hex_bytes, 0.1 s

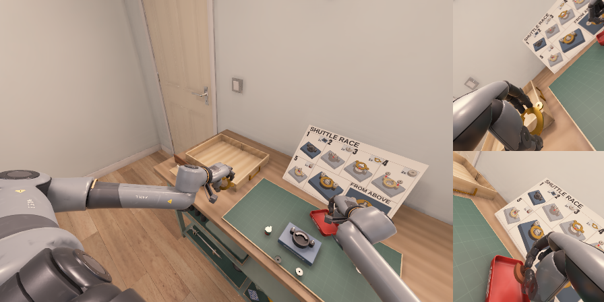R 400 567 392, 8 97 21, 31 -22 92, 0, tips 17 38 107, 25 54 109, 6 44 66, -13 42 59. L -10 513 502, 12 94 33, -65 32 -69, 51, tips 17 -12 124, 27 -80 125, 6 -80 125, -14 -43 57. Camera 1440, 0 57 82, 100 0 0

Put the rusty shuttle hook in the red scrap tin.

81B7F384F800800800FFF8008008008008008008008008008008008008008008008008008009E8800800800800800800800800800800800800
